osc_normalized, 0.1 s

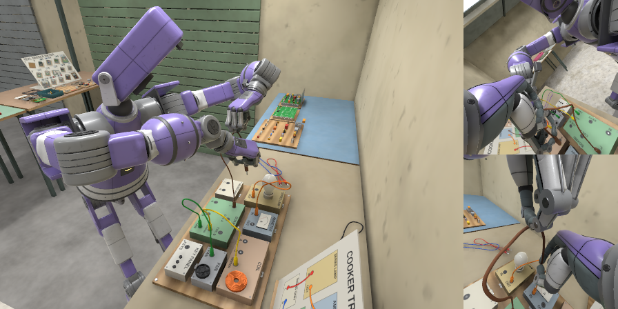R 398 244 236, -16 32 -94, 63 76 15, 0, tips 18 35 106, 19 54 108, 6 43 74, -10 40 66. L 359 236 333, 14 -25 -96, -1 97 -26, 0, tips 18 -39 107, 19 -52 108, 7 -45 63, -10 -43 57. Base. Camera 868 -306 694, -60 62 -50, 71 70 1

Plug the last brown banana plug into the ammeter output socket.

[0.000, 0.000, 0.000, 0.000, 0.000, 0.000, 0.99, 0.000, 0.000, 0.000, 0.000, 0.000, 0.000, 0.000, 0.000, 0.000, 0.000, 0.000, 0.000, 0.000, 0.000, 0.000, 0.000, 0.000, 0.000, 1.00, 0.000, 0.000, 0.000, 0.000, 0.000, 0.000, 0.000, 0.000, 0.000, 0.000, 0.000, 0.000, 0.000, 0.000, 0.000]
